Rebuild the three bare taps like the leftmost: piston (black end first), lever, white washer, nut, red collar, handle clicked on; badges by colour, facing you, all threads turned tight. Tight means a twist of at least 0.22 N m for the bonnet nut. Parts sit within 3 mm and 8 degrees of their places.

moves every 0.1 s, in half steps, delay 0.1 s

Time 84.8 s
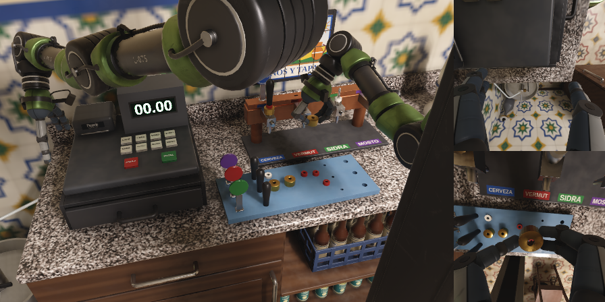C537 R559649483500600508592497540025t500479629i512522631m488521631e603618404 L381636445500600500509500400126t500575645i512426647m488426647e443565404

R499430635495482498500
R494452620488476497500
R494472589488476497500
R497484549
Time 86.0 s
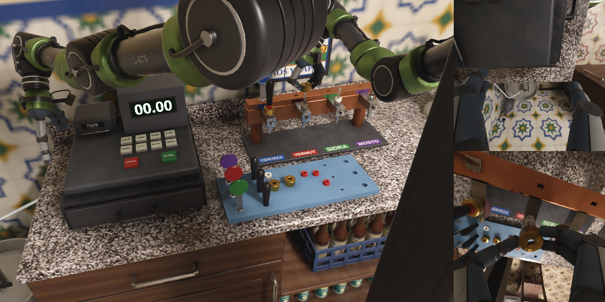C537 R558638509501600501583498555025t500479629i512522631m488521631e596594436 L381636445500600500509500400126t500575645i512426647m488426647e443565404

R504508498506500493500
R503512497
R503520497
R503526497
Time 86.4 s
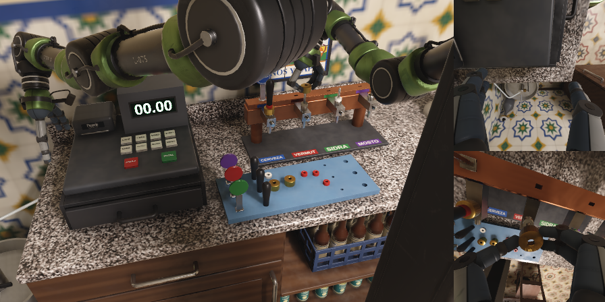C537 R558639510505600504583494555025t500479629i512522631m488521631e595595435 L381636445500600500509500400126t500575645i512426647m488426647e443566404

R504538498
R504546498t500505498i500494496m500494497
R504550498
R503548497
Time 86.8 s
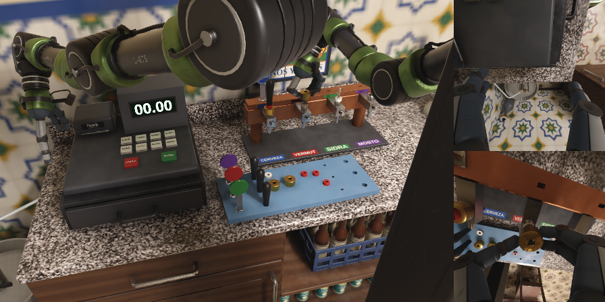C537 R558646510505600504583494555025t500479629i512521630m488521630e595596434 L381636445500600500509500400126t500575645i512426647m488426647e443565404

R503540497
R503530497
hold
hold
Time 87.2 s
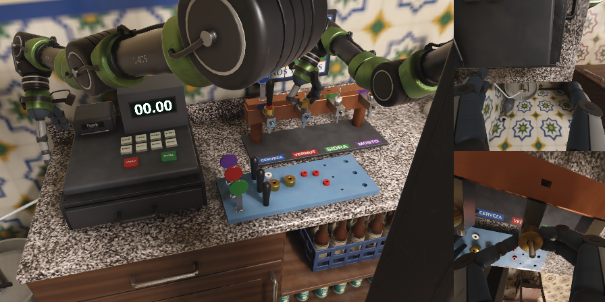C537 R558653510505600504583494555025t500479629i512521630m488521630e595596434 L381636445500600500509500400126t500575645i512426647m488426647e443565404

hold
hold
R502502499498544505500t500509496i500491496m500492496
R502504499494588511500t500511495i500490496m500491496
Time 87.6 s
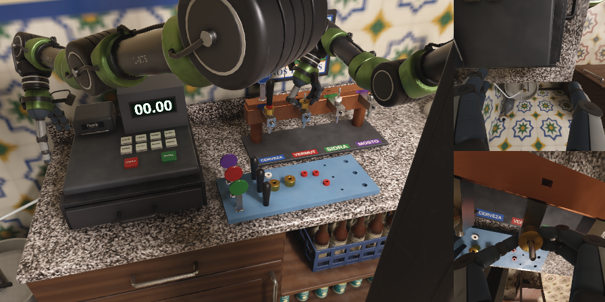C537 R558653510505600504584494554025t500479629i512521630m488521630e595596434 L381636445500600500509500400126t500575645i512426647m488426647e443565404

R502504499497620512500m500490496
R503504497498632510500
R503504497500636504500
R501502497500638504500
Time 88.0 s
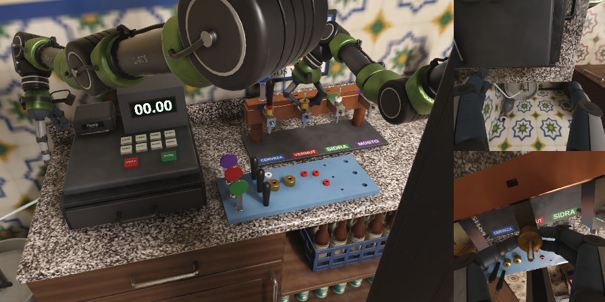C537 R558653510502600500600498493025t500479629i512521629m488521630e599603427 L381636445500600500509500400126t500575645i512426647m488426647e443565404

R501502497502640504500
R502502499502632504500t500509496i500493497m500493497
R501502497503596503500t500503499i500497499m500497499
R501502497503548503500t500499500i500501500m500501500
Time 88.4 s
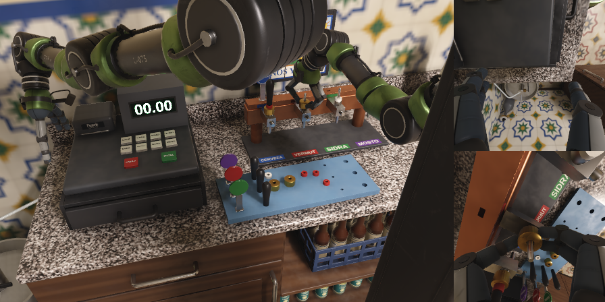C537 R558653510501600499568499426025t500478629i512521629m488521630e598610417 L381636445500600500509500400126t500575645i512426647m488426647e443565404

R503502497503476501500t500498500i500502500m500502500
R503502497500414500500t500497500i500503500m500504500
R503500497500372500500m500503500
R501500497501354502500
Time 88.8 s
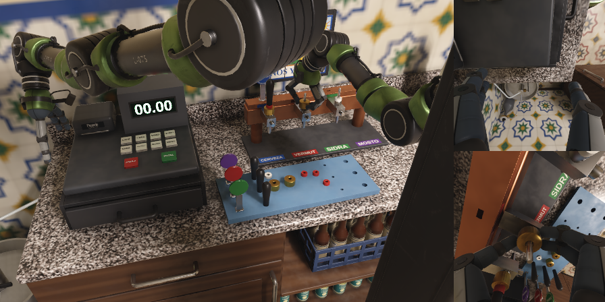C537 R558654510501600499578499437031t500475630i512523630m488523630e599611416 L381636445500600500509500400126t500575645i512426647m488426647e443565404

R501496497502348504500
R501496497502346504500
R502496499500346504500
R499496498499352503500t500504500i500497501m500496501
